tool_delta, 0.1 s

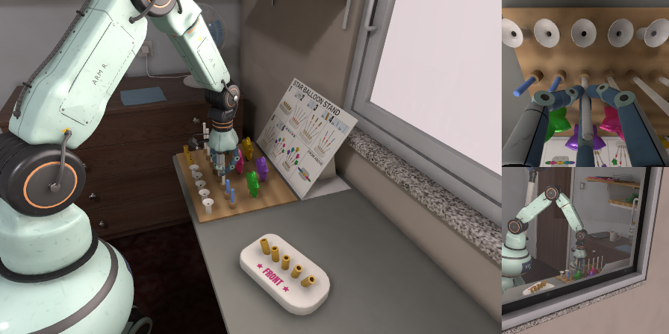R -70 567 828, 0 100 0, 16 0 99, 5, tips 0 -10 146, 9 5 146, -9 5 146. Base. Camera 652, 2 56 83, 100 -3 0

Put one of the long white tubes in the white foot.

R500500491500500500495t500508496i490494494m510495494 B500500500
